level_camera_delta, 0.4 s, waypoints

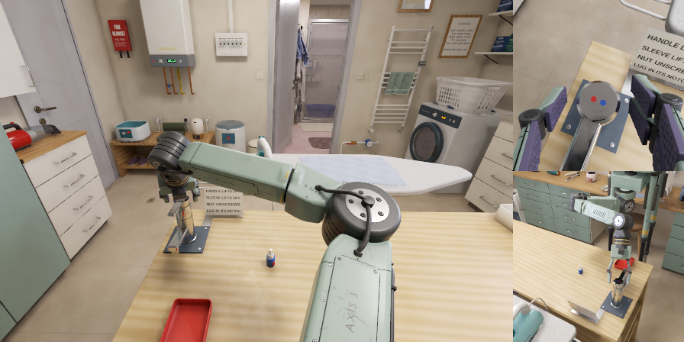R -222 377 582, -21 78 59, 94 0 34, 66. Camera 548, 0 45 89, 100 0 0

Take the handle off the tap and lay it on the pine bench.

R500500500500500500456
